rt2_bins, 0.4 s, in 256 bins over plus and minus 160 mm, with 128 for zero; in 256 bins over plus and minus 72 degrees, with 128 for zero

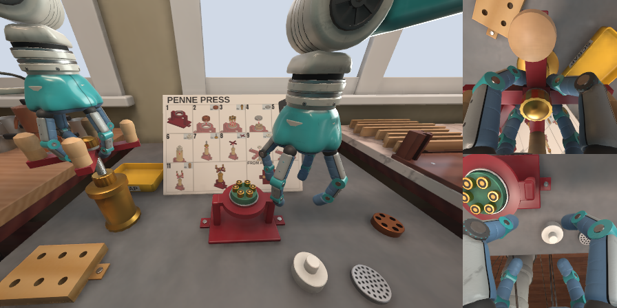R 365 -99 147, 0 -1 -100, -70 -71 1, 66, tips 0 -39 123, 39 0 123, 0 40 123, -40 0 123. L 423 257 181, 0 -1 -100, 22 97 -1, 29, tips 0 19 122, 23 0 122, 0 -23 122, -19 0 122. Base. Head 0 28. Camera 168 0 310, 88 0 -47, 0 -100 0

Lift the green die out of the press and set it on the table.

0 157 178 128 128 128 128 121 128 128 128 128 128 128 128 128 128 128 128 128 128 128 128 128 128 128 227 128 128 128 128 128 128 128 128 127 128 128 128 128 128 128 128 128
